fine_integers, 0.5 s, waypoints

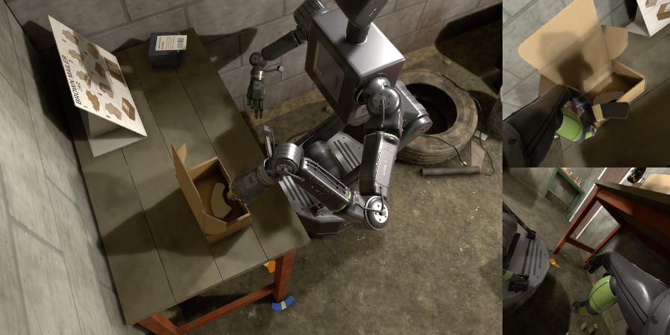R 203 -296 499, 19 32 -93, 45 81 37, 70, tips 15 4 124, 24 89 125, 6 89 126, -10 40 66, -21 39 59. L 503 243 933, -4 -13 -99, -99 12 3, 30, tips 15 -24 124, 24 -69 125, 7 -69 125, -10 -43 56, -22 -42 51. Base. Camera 686 728 1995, -19 -45 -87, -90 43 -2
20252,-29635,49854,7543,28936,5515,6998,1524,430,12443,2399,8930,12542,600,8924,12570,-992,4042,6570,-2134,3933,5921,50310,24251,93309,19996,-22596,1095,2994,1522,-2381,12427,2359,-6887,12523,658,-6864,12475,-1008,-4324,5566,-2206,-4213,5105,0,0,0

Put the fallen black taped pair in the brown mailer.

20260,-29668,49836,7542,28934,5520,6954,1540,479,12452,2403,8926,12544,594,8882,12525,-997,4041,6534,-2084,3939,5853,56122,20181,90269,21315,-23063,-77,1531,1599,-3534,12155,2285,-6238,12324,636,-6309,12304,-1019,-4349,5541,-2136,-4130,5070,11,-2,0
